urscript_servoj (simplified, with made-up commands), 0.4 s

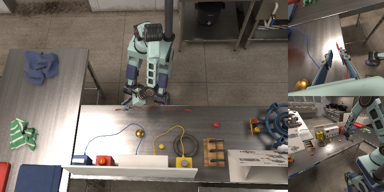R joints -38 36 -14 123 122 -42 146, 462 1 71, 26 -62 -74, -93 -38 -1, 28. Torso joints 342. Base. Camera 1092 478 1758, -39 -20 -90, -32 94 -7
servoj([-0.6621, 0.6341, -0.2398, 2.1396, 2.1310, -0.7244, 2.5420])
rq_move(203)
set_torso([0.342])
set_base([0.000, 0.000, 0.0000])

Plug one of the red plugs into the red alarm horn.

servoj([-0.6496, 0.6687, -0.2431, 2.1220, 2.1428, -0.7207, 2.5575])
set_base([0.000, 0.000, -0.0001])
